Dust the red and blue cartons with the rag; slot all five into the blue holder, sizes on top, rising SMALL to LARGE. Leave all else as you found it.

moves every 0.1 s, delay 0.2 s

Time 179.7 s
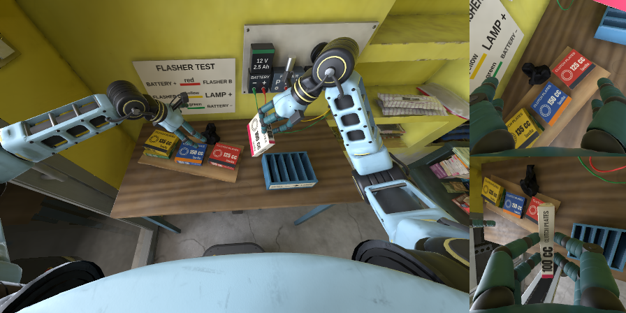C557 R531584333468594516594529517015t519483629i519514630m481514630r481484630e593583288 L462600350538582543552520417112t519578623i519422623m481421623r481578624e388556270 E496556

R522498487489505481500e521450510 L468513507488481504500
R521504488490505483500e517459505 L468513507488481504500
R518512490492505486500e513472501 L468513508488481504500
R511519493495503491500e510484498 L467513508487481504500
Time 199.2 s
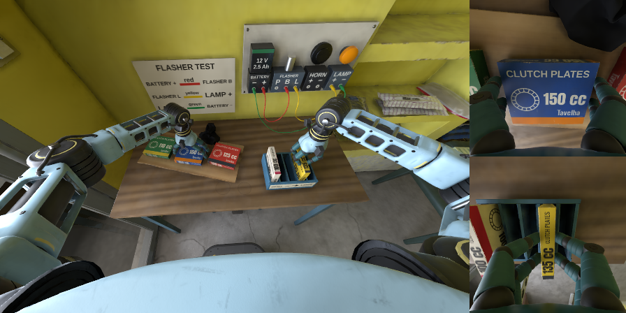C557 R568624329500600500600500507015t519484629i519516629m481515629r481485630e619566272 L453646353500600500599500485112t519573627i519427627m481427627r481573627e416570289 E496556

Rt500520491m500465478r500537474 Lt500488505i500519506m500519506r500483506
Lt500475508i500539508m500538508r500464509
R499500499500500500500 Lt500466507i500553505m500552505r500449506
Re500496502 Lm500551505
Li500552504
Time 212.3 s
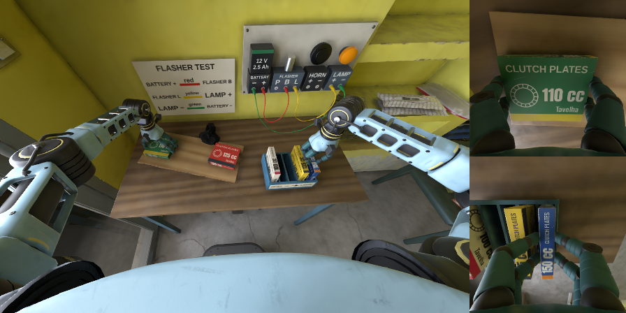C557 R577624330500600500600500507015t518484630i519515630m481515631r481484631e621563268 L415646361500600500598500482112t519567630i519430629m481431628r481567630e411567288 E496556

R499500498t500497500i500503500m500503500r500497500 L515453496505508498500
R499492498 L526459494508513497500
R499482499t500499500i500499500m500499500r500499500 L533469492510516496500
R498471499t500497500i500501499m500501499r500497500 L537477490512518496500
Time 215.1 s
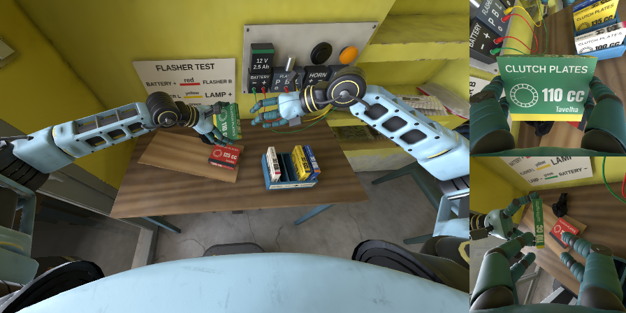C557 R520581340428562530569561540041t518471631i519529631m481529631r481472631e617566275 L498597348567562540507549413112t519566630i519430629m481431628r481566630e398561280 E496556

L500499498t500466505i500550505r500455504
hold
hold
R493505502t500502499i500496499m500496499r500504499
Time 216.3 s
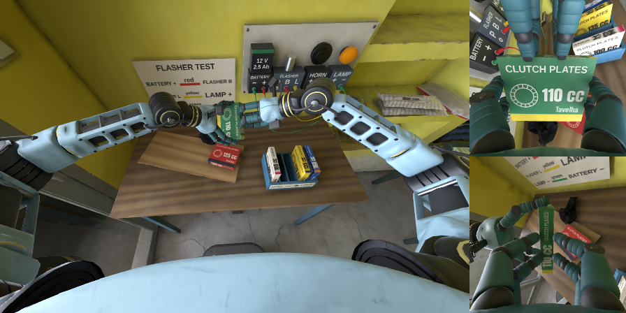C557 R510588344426561530567562540019t518481630i519516629m481516629r481486628e610571281 L498597348568561540506550414112t518566630i519430629m481430628r481566630e399561280 E496556

Rt500503501i500502501m500502501 Lm500552505r500456504
Rt500505500i500501500m500501500
Rt500506500r500498503
Rr500499503
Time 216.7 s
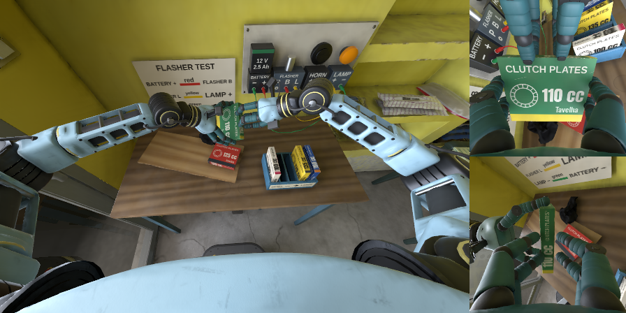C557 R510588344426561529567562540022t518482631i519521631m481521631r481488628e609571282 L498597348568561540506550414112t518566630i519430629m481430628r481566630e398561280 E496556

Rt500501500
Rr500499503
Rr500499502
hold
Rr500500502
Rt500499500
hold
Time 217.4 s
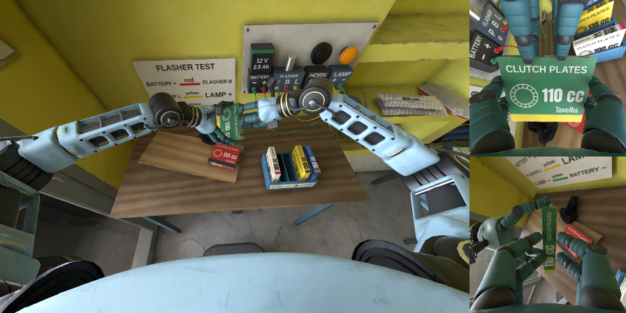C557 R510588344426561529567562540021t518484631i519521631m481522631r481490629e609571282 L498597348567562541506550414112t518566630i519430629m481430628r481566630e399561280 E496556

hold
Rt500511496i500485495m500485495r500509497
Rt500521490i500470486m500470486r500523487
Rt500523488i500466482m500467483r500527483 Li500551505r500457505
Rt500514493i500476488m500476488r500523487 L503495497500501499500
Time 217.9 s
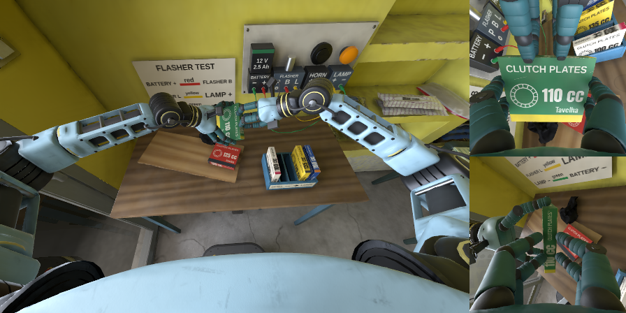C557 R510588344426561530567562540006t518492628i519514628m481514628r481493628e609571282 L498597348567562541506550414112t518566630i519431629m481430628r481566630e399561280 E496556

Rt500513493i500475487m500475487r500524486
Rt500514493i500474486m500474486r500525485 Lt501474506i500538507m500540507r500468506
Rt500515492i500473485m500473485r500526484 Lt500492502i500512504m500513504r500489503
Ri500472484m500472484r500527483 Lt500501500i500499499m500499499r500501500
Rt500516491i500471483m500471483r500528482 Lt500503500i500497498m500497498r500503500
Ri500470481m500470482r500528480 Lt500505499i500495497m500495497r500505499
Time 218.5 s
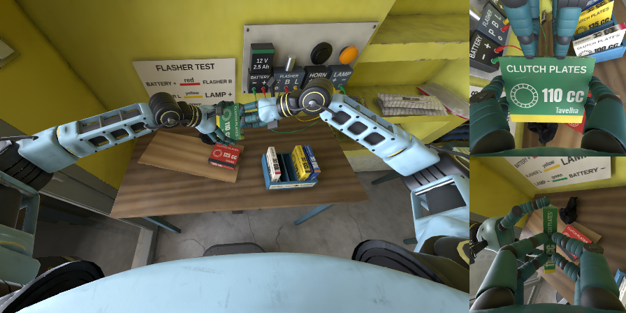C557 R510589345427561530568562540005t518493628i519514629m481514629r481493628e609572282 L498597348568561540506550414112t518567630i519430628m481429628r481567629e399561280 E496556

Rt500517490i500469481m500470481r500529479 Lt500513492i500486491m500485491r500513492
Rt500518489i500468480m500469480r500530478 Lt501512491i500490493m500489493
Lt501507495i500496498m500495497r500507495
Lt500501499i500502501m500503502r500501499
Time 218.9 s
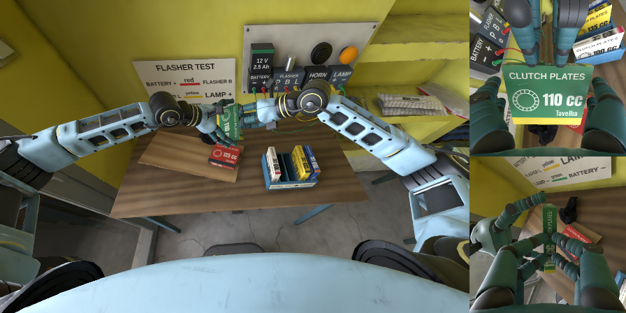C557 R509589345427561530568562540005t518493628i519514629m481514629r481493628e609572282 L498596347568561540506550414112t518580622i519419621m481418621r481579623e399561280 E496556

Lt500498501
L498498498
L490491493
R502498498 L482484488499499500500
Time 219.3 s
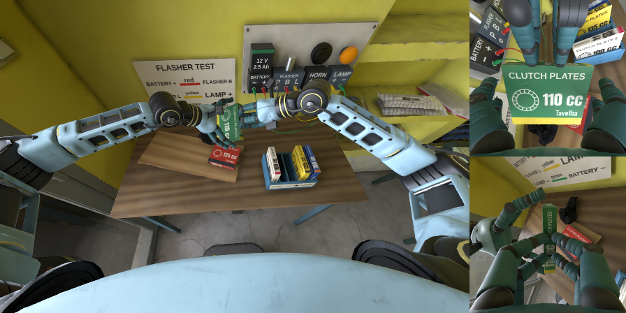C557 R509589345427561530568562540005t518493628i519514629m481514629r481493628e609572282 L498596347568561540506550414112t519579623i519421623m481421623r481579623e399561280 E496556

R510491494500500499500 L478484485496495501500e484486487
R520486489498501497500 L480491487492489503500
R527486486495502491500 L488501492489485504500
R530490486492503486500 L495509497488483504500
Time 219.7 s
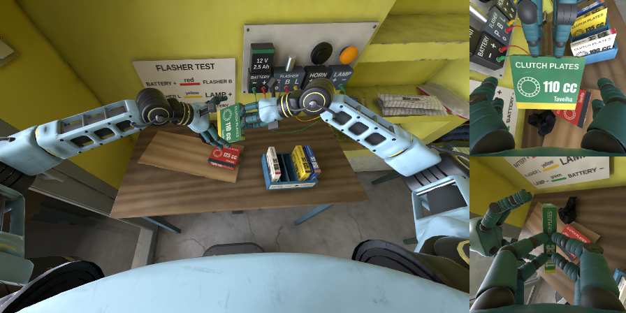C557 R513587343428562530569561539005t518492628i519514629m481514629r481493628e611570281 L492592344565563541510547412112t519578623i519422623m481422624r481579623e394557276 E496556

R530494487490504482500 L500515501487482505500
R530496487490505481500 L501517502487482505500
R529496487490505481500 L502517502487481505500
R529496486489505481500 L502516501488481505500t500501500i500499500m500501501r500498501
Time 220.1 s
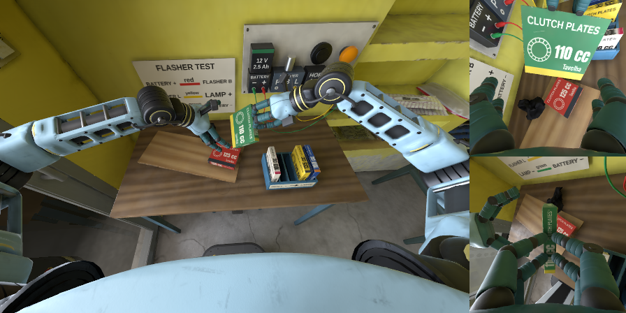C557 R524585338444579525582549529005t518493628i519514629m481514629r481493628e614564280 L490597344551574543529532410112t519578623i519422623m481422624r481579623e396556279 E496556

R529496486489505480500 L502516500488482505500t500498501i500504502m500506503r500493503
R529497486489505480500 L502516501488482505500t500501500i500499500m500501501r500499501
R528498487489505480500 L502517501487482504500t500499500i500500501m500499499
R528498487489505480500 L502517502487482504500i500499500r500503499
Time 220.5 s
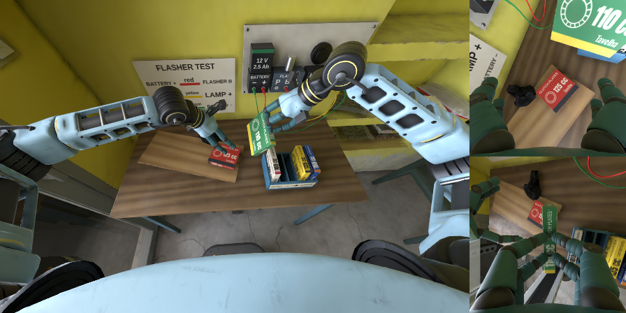C557 R535585334465592517593532518005t518493628i519513629m481514629r481493628e613560282 L491603345537583541547521414112t519578623i519422624m481424625r481576625e402556284 E496556

R528497487489505480500 L501517502487482505500
R528498487490505480500e493489509 L501517502488482505500
R525504488491504482500e496488506 L501516502488481505500
R521512489492504485500e500489502 L502517501488481505500
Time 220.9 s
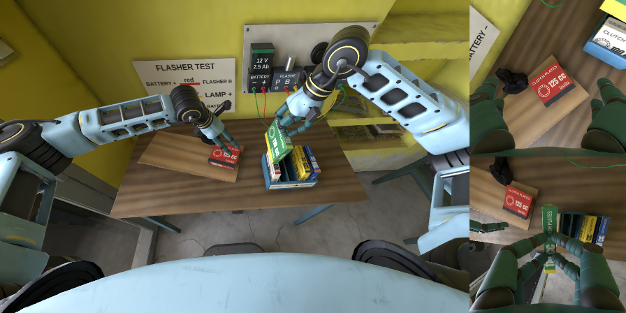C557 R544585330485599507599514510005t518493628i519513629m481514629r481493628e611556285 L491609345526590535562512422112t519578623i519422624m481422624r481578624e410557289 E496556

R514520493494503490500e501495500 L502517501487482505500
R507523496 L502517502487482504500t500502499i500501500r500499500
R502517498499500498500 L502517502488482504500t500500501i500506503m500505503r500494503
L501517502488482504500i500501500m500500501r500499500
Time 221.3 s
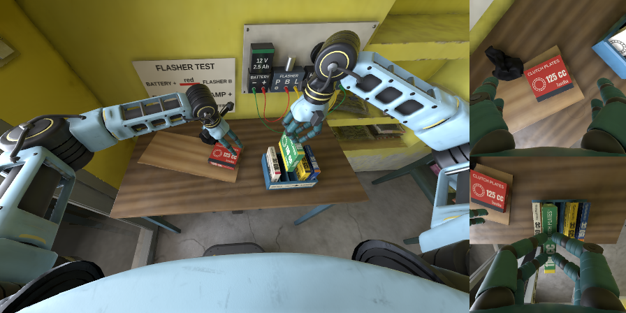C557 R550592328499600500600501506005t518493628i519514629m481514629r481493628e611554285 L492616346513596523579504439112t519579623i519422624m481422623r481578624e418558293 E496556

L501517502488482505500t500498501i500506503m500506503r500494503
L500517502488482505500t500499501i500497499m500498499r500503499
L501519503488482505500
L501521502488483504500r500504498
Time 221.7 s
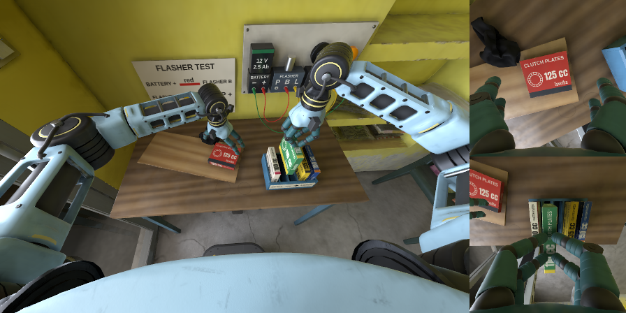C557 R550593327500600500600500507005t518493628i519514629m481514629r481493628e612555285 L492622347505599511589501455112t519577624i519426626m481425626r481574626e427560296 E496556

L500525501492488503500
L500526499496493501500
L499519499
hold
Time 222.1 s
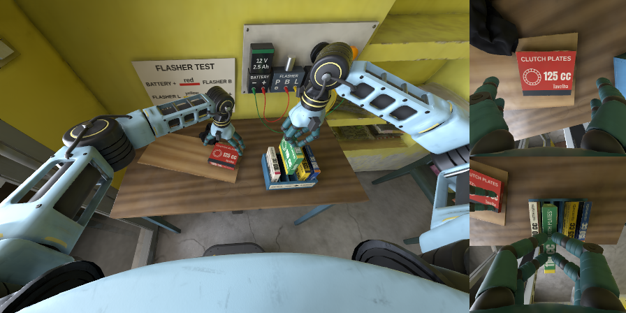C557 R550593327500600500600500507005t518493628i519514629m481514629r481493628e611555285 L492630348500600500595500470112t519577624i519422625m481422624r481578624e436564296 E496556

hold
hold
hold
L499499499500500500500
hold
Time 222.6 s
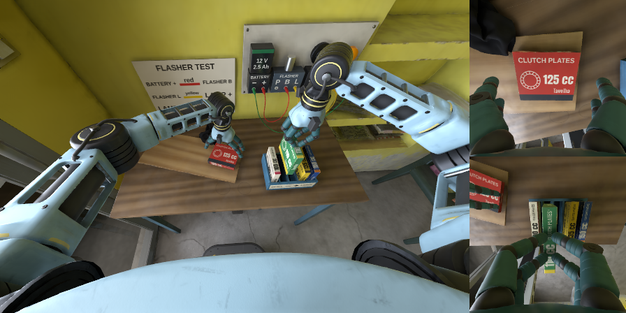C557 R550593327500600500600500507005t518493628i519514629m481514629r481493628e612555285 L492633348500600500596500471112t519577624i519422624m481422624r481578624e436565296 E496556

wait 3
R495500499500501499500 L498510499
R492501500501501498500 L498520499
R492501500502501498500 L498526498
R496502498504501499500 L498527498
R498509495506500500500 L498525498
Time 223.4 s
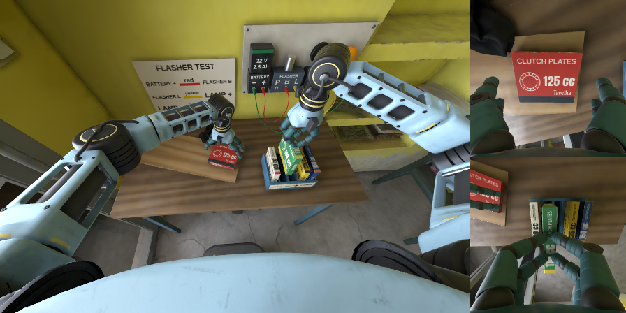C557 R549593328501600500600499506005t518493628i519514629m481514629r481493628e610555286 L492637348500600500596500471112t519577624i519422624m481422624r481578624e437567296 E496556

R500517492508500500500 L499522498t500494504i500508505m500506504r500494504
R500523491508500500500 L499515498
R500523492506500501500 L499507499t500494504i500508505r500494504
R499520494504500501500 Lt500493503i500503501m500506503r500494503
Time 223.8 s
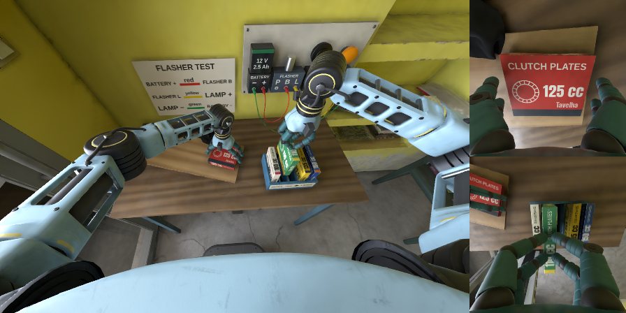C557 R548598327502600508600498505005t518493628i519514629m481514629r481493628e613557283 L492646348500600500596500471112t519575626i519425626m481424626r481576626e440571295 E496556

R499517496 Lt500498501m500501501r500496502
R499513498 Lt500487504i500522507m500518506r500482506
R499510499 Lt500475507i500542509m500538509r500464508
R499507498499500499500 Lt500465507i500557506m500554506r500448506
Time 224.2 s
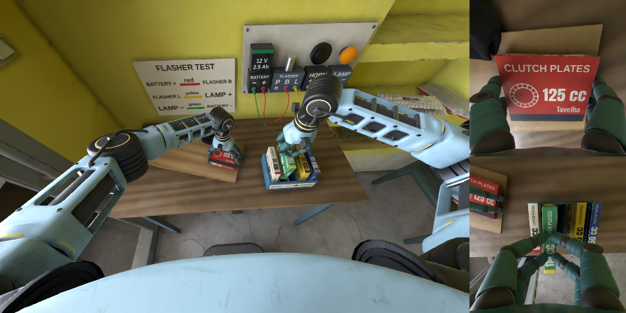C557 R548605325501599512600499505005t518493628i519514629m481514629r481493628e614559281 L492647348500600500596500471112t519571628i519427627m481427627r481572628e440571295 E496556

R499505497498500499500 Lt500466506i500556505r500450505
R499505499496500500500
R499506502495500500500 Lr500451504
R498510505495500500500
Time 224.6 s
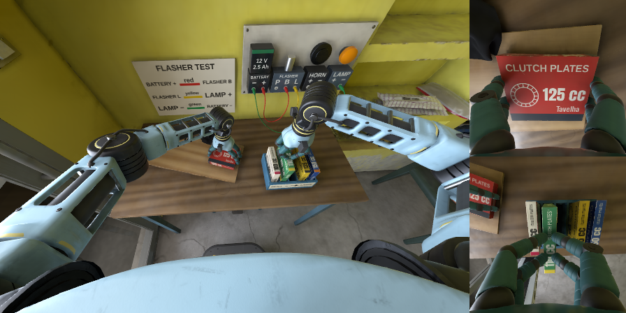C557 R549608325502599510600498505005t518492628i519514629m481514629r481493628e614560282 L492646348500600500596500471112t519567630i519431629m481431629r481568630e440571295 E496556

R498515507495500500500
R498519507495500500500
R499521506495500500500
R498520504
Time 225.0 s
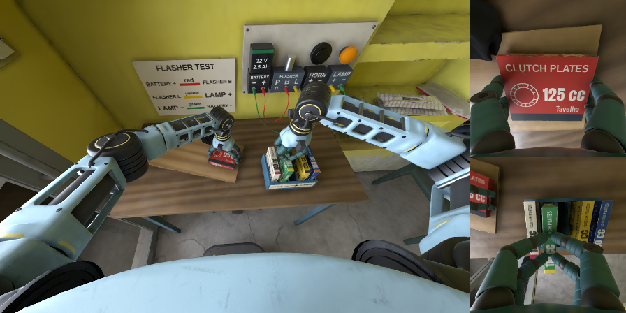C557 R548613327502600504600498506005t518492628i519514629m481514629r481493628e611562284 L492646348500600500596500471112t519567630i519431629m481431629r481567630e440571295 E496556

R499517502498500500500
R499513501
R499509500
hold
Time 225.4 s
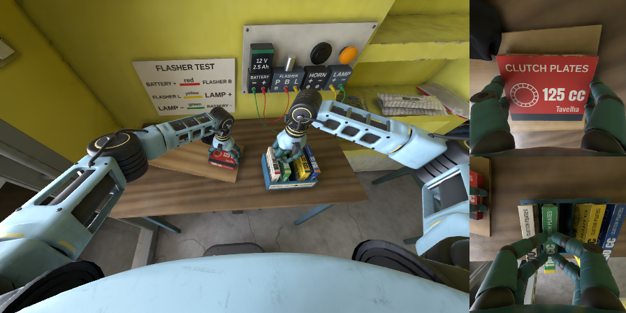C557 R548620328502600500600498506005t518492628i519514629m481514629r481493628e610564284 L492646348500600500596500471112t519567630i519431629m481431629r481567630e440571295 E496556

hold
hold
R499501499t500516491i500471482m500471483r500527481 L499487499
Rt500505497i500484493m500484493r500513493 L499471499500501500500
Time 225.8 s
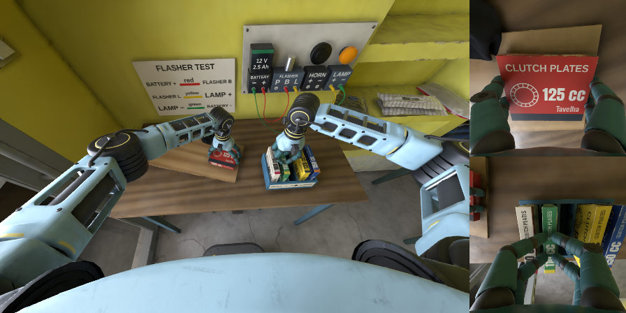C557 R548621329502600500600498506005t518493628i519514629m481514629r481493628e610564285 L492646348500600500596500471112t519567630i519431629m481431629r481567630e440571295 E496556

Rt500492502i500501500m500501500r500494501 L500456499503504499500
R499500499t500487503i500507502m500507502r500487502 L500451498506508498500
R498491499t500485504i500509503m500509503r500485503 L501458498509513497500
R498480498t500490502i500512503m500511503r500485503 L501467498511517496500
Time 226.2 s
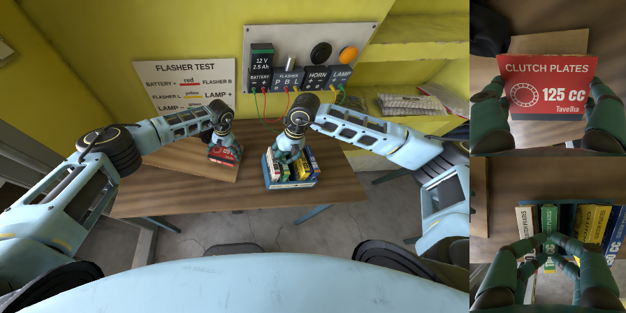C557 R548621328502600500600498506011t518487629i519514629m481514629r481489629e610564284 L492635348501600504594500467112t519567630i519431629m481431629r481567630e434566296 E496556

R499468499i500507502m500507502r500493502 L502476497513519495500
R498461499501500501500t500497500i500504500m500504500r500496500 L502479497513519495500
R496459500502499504500 L502481497513519495500i500555504r500453504
R492461502503498507500t500498500r500498500 L501481498513519495500
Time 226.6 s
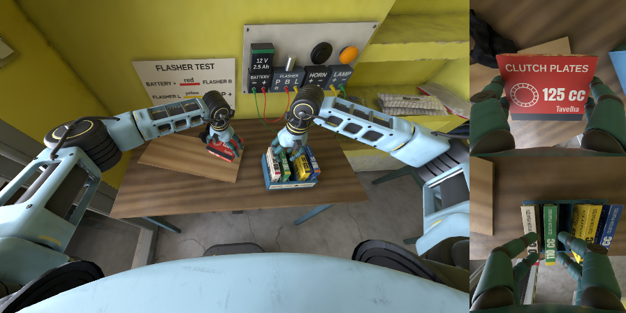C557 R548610328501600501600499506031t518476631i519524632m481524631r481476631e610561284 L493624348509598519584503445112t519567630i519431629m481431629r481567630e426562295 E496556

R488466504505497510500i500501500m500501500 L501482498513519495500
R485471505507497512500t500499500i500501500m500501500 L501482498513519495500
R482477505508496515500r500499500 L502482498513519496500
R482481506509496516500t500499500i500502500m500502500r500499500 L502482498514519496500
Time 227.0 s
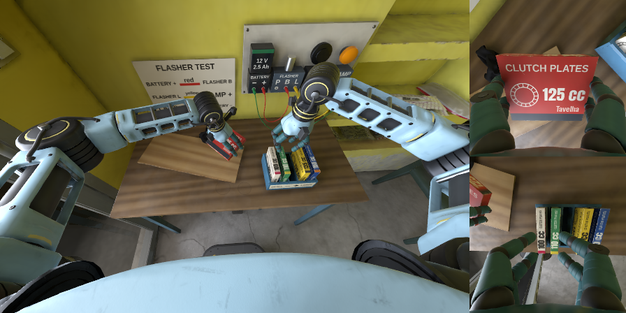C557 R544599330491599506599509509033t518475631i519525631m481525631r481475631e612558284 L494619348519594530571508430112t519567630i519431629m481431629r481567630e418560293 E496556

R481485506509496516500m500501500 L502482498514519495500
R481486507509496517500t500499500m500502500r500499500 L502482498513519495500
R481486507509495517500t500499500m500501500 L501482498513519495500
R481486507509495517500t500499500i500501500m500501500r500498500 L501482498513519495500
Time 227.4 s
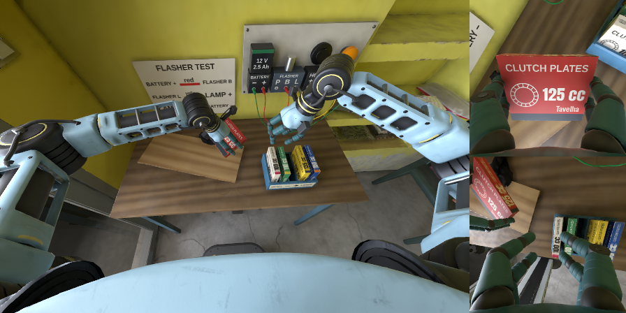C557 R538593333472595516595526516036t518474631i519526631m481526631r481474631e614558281 L495613348532587539554517418112t519567630i519431629m481431629r481567630e411559289 E496556

R481486506509496516500m500501500 L502482498513519495500
R481486506509496516500t500499500i500501500m500501500 L502482498513519495500
R481486507509496517500i500501500 L501482499514519495500
R481487507509495517500t500498500i500502500m500501500r500499500 L501483499514519495500
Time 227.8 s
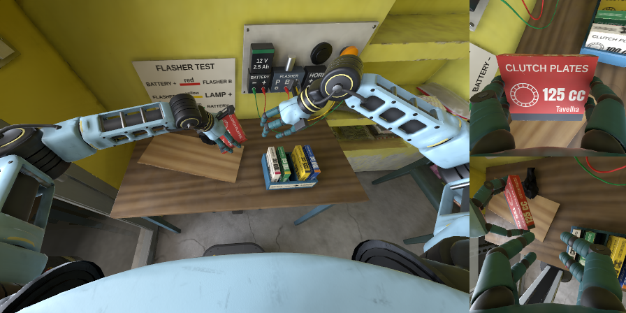C557 R531588336453585523588542524038t518473631i519527631m481527631r481473631e616559278 L496606348546578543535528411112t519567630i519431629m481431629r481567630e405558286 E496556

R482487507510496517500t500499500m500501500 L502483499514519495500
R482488506509496516500t500499500m500501500r500499500 L502483499513519495500
R483488506509496515500m500501500 L502483499512517495500i500556504r500454505
R485489505507497513500e501503498 L501485499511515496500
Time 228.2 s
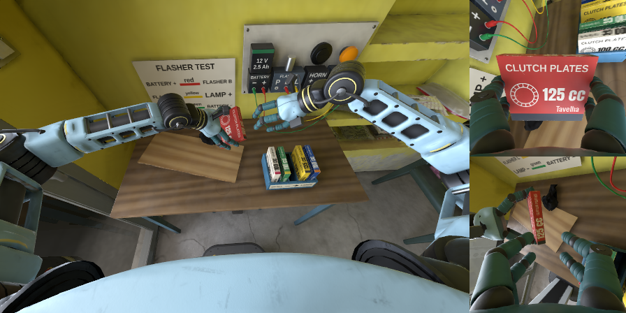C557 R523583339434570529575556535041t518472631i519529631m481528631r481472631e617561276 L498600348562567542514543411112t519567630i519431629m481431629r481567630e400558282 E496556

R490493503505498509500 L500490499508510497500
L500494499
hold
hold
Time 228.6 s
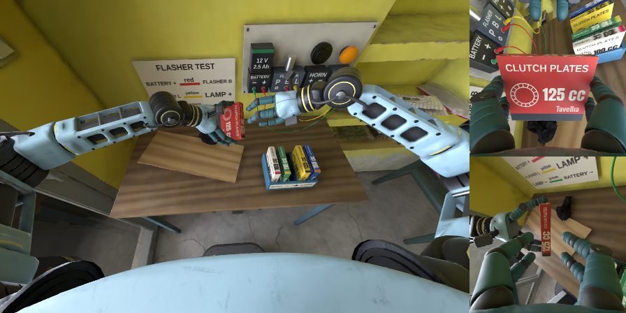C557 R520581340427561531568561540041t518471631i519529631m481528631r481472631e618562276 L498596348568561540506551414112t519567630i519431629m481431629r481567630e398558281 E496556

hold
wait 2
R493505502t500501500i500498500m500499500r500501500
R486510505501499501500i500499500
R481514507t500507499i500490498m500490498r500510498
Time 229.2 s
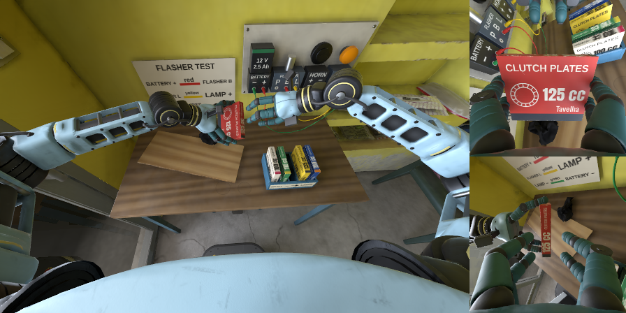C557 R518582341427561531568561540040t518472631i519528631m481528631r481472631e617562276 L498596348568561540506551414112t519567630i519431629m481431629r481567630e398558281 E496556

R479515507t500505500i500495500m500495500r500505500
R480515507t500507499i500490498m500491498r500510498
R482513506t500514495i500480493m500480493r500520493
R488509503t500499500i500501500m500501500r500499500
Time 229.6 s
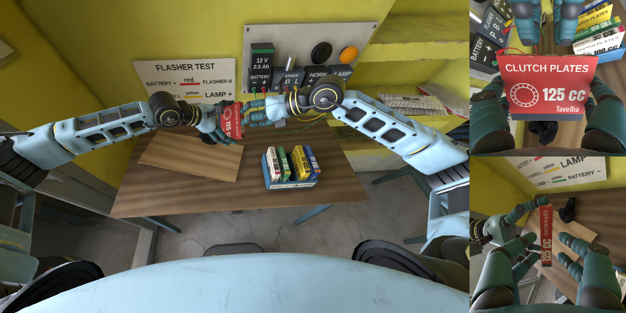C557 R512586343426560530567562541028t518477631i519522631m481522630r481478631e613566280 L498596348568561540506550414112t519567630i519431629m481431629r481567630e398558281 E496556

Ri500506502m500506502r500494502
Rt500493503i500509503m500509503r500492503
Rt500505499i500493499m500493499r500508498 Li500557504r500455505
R500500499500499500500t500508498i500489497m500489497r500512497
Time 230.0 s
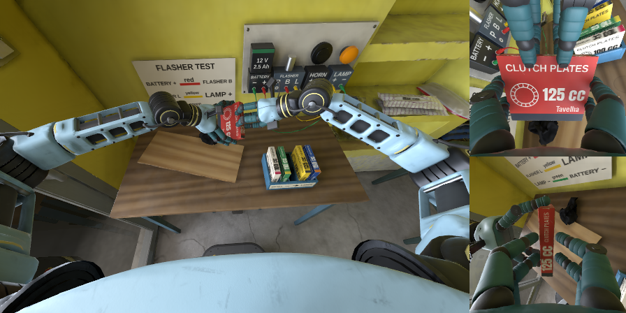C557 R509589344426560530567562541028t518477631i519521631m481522631r481478631e611567282 L498596348568561540506551414112t519567630i519431629m481431629r481567630e398558281 E496556

Rt500505500i500496500m500497500r500504500
Rt500500501i500499500m500500501r500502500
Rt500511496i500484494m500484494r500518493
Rt500521490i500469483m500469483r500533482
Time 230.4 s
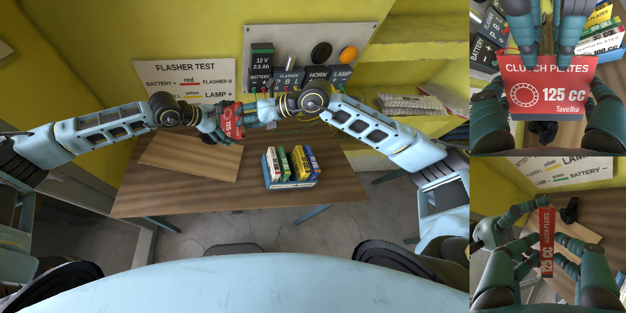C557 R509589345426560530567562541018t518482631i519516630m481516630r481482631e611567282 L498596348568561540506550414112t519567630i519431629m481431629r481567630e399558281 E496556

Rt500526486i500463476m500464477r500539475
Rt500524487i500464477r500538476
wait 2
Rt500523488 Lt500484505i500529507m500525507r500478506
Lt500499500i500499500m500499500r500499500
Lt500502500i500498499m500498499r500502500
Lt500504499i500496498m500496498r500503499
Lt500511494i500491493m500491493r500510494
